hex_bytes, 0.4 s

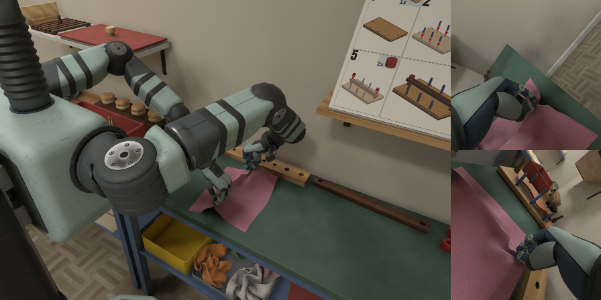R 98 644 806, 0 100 1, -83 0 56, 0, tips 17 35 102, 21 46 105, 5 35 104, -10 38 102. L -11 642 643, 0 100 -1, -84 0 55, 0, tips 14 -34 102, 23 -42 104, 4 -39 106, -11 -38 102. Base. Camera 694, 1 58 81, 100 -2 0

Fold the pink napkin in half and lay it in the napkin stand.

83487D707800800800FFF80080080080080080080080080080080080083087E6F7800800800FFF800800800800800800800800800800800800800800800
